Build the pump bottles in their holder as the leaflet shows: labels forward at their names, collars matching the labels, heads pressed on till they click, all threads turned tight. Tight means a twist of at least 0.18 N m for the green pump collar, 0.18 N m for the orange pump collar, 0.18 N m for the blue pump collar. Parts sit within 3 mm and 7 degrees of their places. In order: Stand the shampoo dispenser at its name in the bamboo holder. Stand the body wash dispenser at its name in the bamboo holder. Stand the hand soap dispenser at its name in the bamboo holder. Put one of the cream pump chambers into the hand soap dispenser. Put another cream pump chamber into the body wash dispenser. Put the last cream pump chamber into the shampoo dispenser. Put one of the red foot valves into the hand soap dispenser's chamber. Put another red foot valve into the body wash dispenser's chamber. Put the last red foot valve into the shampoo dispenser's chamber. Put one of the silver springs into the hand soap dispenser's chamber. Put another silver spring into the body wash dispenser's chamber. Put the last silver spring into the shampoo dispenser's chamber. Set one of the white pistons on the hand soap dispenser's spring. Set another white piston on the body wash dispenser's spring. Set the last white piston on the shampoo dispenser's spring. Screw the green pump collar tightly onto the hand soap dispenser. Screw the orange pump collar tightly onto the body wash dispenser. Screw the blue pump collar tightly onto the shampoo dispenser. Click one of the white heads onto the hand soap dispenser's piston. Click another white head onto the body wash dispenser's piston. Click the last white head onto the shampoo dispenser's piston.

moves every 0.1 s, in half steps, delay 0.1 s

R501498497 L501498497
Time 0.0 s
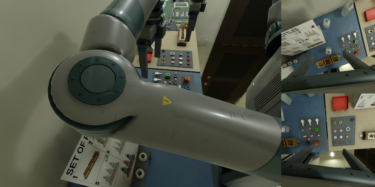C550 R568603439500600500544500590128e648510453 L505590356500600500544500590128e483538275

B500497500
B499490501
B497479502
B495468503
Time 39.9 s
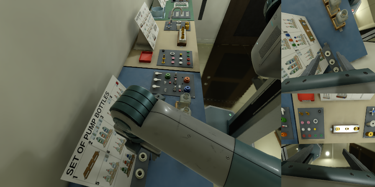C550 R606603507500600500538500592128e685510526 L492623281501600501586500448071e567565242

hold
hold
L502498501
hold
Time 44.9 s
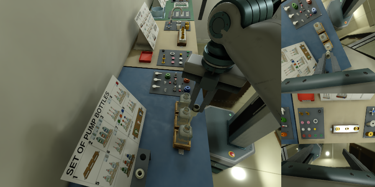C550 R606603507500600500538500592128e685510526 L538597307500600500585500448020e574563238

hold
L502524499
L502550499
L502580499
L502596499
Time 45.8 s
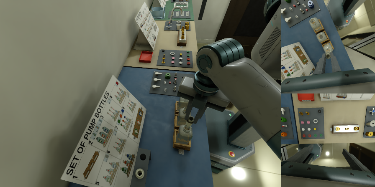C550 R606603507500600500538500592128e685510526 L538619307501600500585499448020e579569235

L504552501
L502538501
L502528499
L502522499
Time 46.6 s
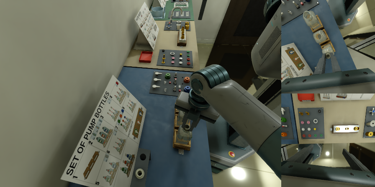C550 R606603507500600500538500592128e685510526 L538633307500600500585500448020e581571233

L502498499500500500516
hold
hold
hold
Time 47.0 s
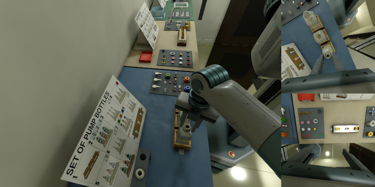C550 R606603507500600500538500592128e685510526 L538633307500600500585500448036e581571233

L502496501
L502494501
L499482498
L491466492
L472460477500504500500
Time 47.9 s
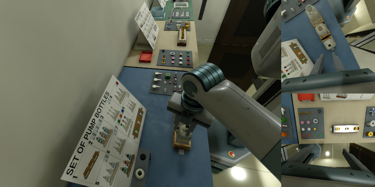C550 R606603507500600500538500592128e685510526 L528627299500600501582500443036e581571233

L399492417499520502500
L399492417499522502500
L398492415499522502500
L397494418499520502500
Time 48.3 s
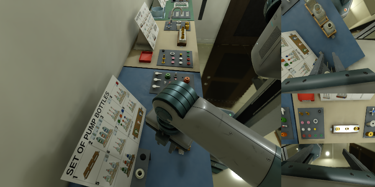C550 R606603507500600500538500592128e685510526 L510626285501600501575500434036e579570235

L397494419499520502500
L410504426499516502500e458490529
L429518442497514503500e466492525
L453536462e476496517
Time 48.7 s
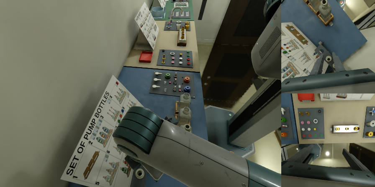C550 R606603507500600500538500592128e685510526 L493626271501600501567500426036e571569239

L477548480
L492544494499502502500
L499528498
L502512499
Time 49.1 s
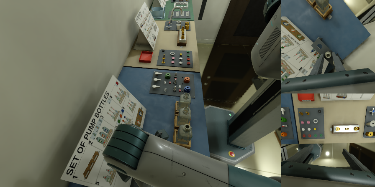C550 R606603507500600500538500592128e685510526 L488634267501600500565500424036e569569241

hold
hold
hold
L502498501500500500464
hold
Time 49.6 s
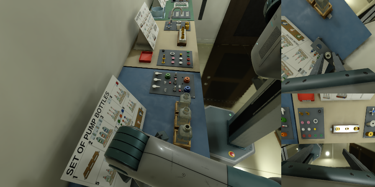C550 R606603507500600500538500592128e685510526 L488635267500600500565500424035e569570241

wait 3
L502496501
hold
L502494501
L502488501
L502468501
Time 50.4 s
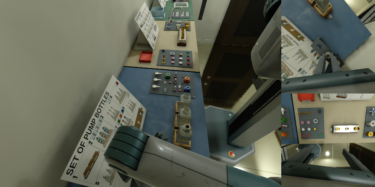C550 R606603507500600500538500592128e685510526 L488634267500600500565500424020e569569241

L502444501
L502414499
L502390499
L502376501
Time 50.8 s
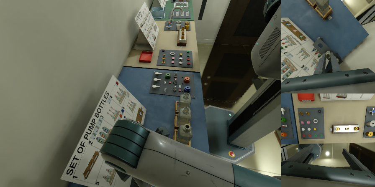C550 R606603507500600500538500592128e685510526 L488627267500600500565500424020e569568241

L503374503
L509386508
L520404519
L538432539
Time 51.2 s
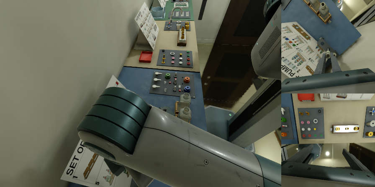C550 R606603507500600500538500592128e685510526 L488603268500600501565500424020e565562244

L558456562
L573476581
L583486591500500500500e519500486
L588490593e516494489
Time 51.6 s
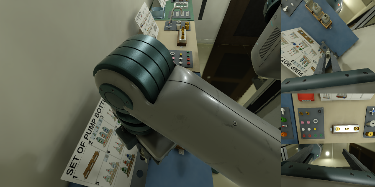C550 R606603507500600500538500592128e685510526 L498596279499600499565500424020e568562242

L591490597e507492496
L591490597
L591492597
L589492597
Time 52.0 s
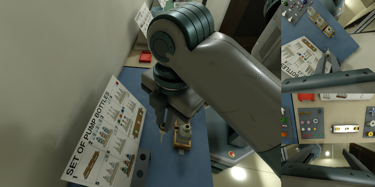C550 R606603507500600500538500592128e685510526 L511594293499600499565500424020e569561241

L589494597
L589494599
L589498597
L586502594
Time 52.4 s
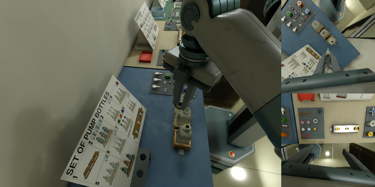C550 R606603507500600500538500592128e685510526 L528593312499600499565500424020e565558245

L582506587e469474530
L566514570
L550520550
L529518529
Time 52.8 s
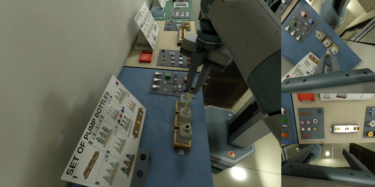C550 R606603507500600500538500592128e685510526 L540594325499600499564500424020e561555249

hold
L506504505
hold
hold
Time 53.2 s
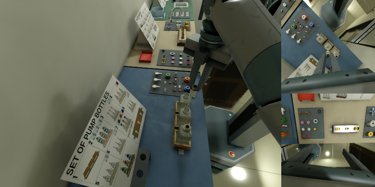C550 R606603507500600500538500592128e685510526 L543597329500600500565500424020e560555250

hold
L502522499
L504550499
L504580499
L502598499
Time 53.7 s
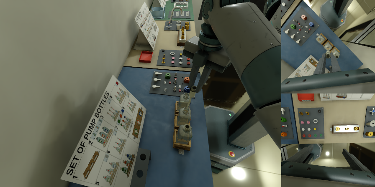C550 R606603507500600500538500592128e685510526 L543602329500600500564500424020e560558249

L502606499
L502606499
L504592499
L504574499e506520492
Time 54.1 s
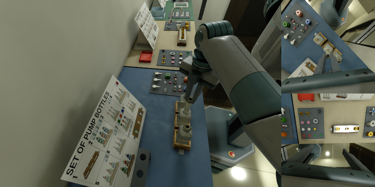C550 R606603507500600500538500592128e685510526 L543621329500600500565499424020e561565247

L502552499
L502536499
L502528499
L502524499
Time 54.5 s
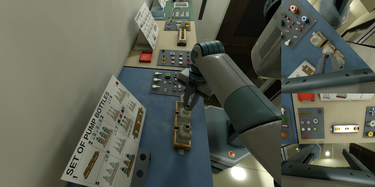C550 R606603507500600500538500592128e685510526 L543630329500600500565500424020e562566246

hold
L502506499
hold
hold
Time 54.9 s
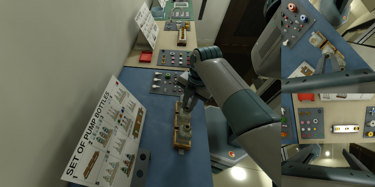C550 R606603507500600500538500592128e685510526 L543633329500600500565500424020e562567246

L502498499500500500516
hold
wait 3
L502496499
L502490499
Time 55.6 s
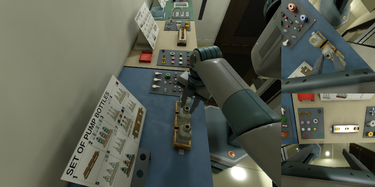C550 R606603507500600500538500592128e685510526 L543633329500600500565500424036e562567246

L498476494
L489462484
L472464460500504500500
L453474439500506500500
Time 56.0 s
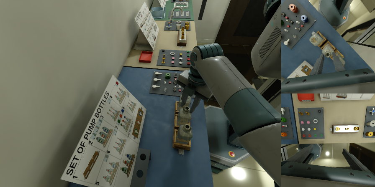C550 R606603507500600500538500592128e685510526 L542630328500600500564500424036e563567246

L438486416500510500500
L428492404500510500500
L425494399500512500500
L424496397499512502500
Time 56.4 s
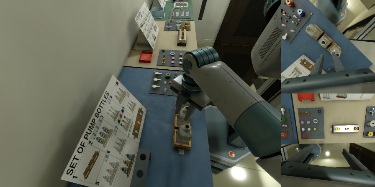C550 R606603507500600500538500592128e685510526 L532627315501600500561500420036e570568240

L422496398499514502500
L424494397499514502500
L422494398499514502500
L422494398499514502500
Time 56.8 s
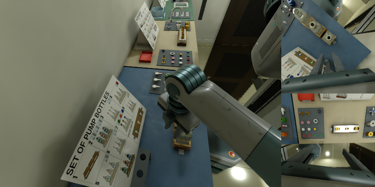C550 R606603507500600500538500592128e685510526 L518626297501600501554500416036e576570236

L422496398499514502500
L423496400499514502500
L423496400499512502500
Re496500499 L421494400496512501500e473490516
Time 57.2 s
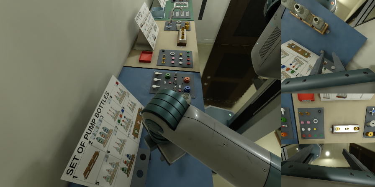C550 R606603507500600500538500592128e685510526 L503626277501600501546501411036e576570236

L423494401496512501500e467486522
L427496407497512503500
L440512424
L456528442499506502500
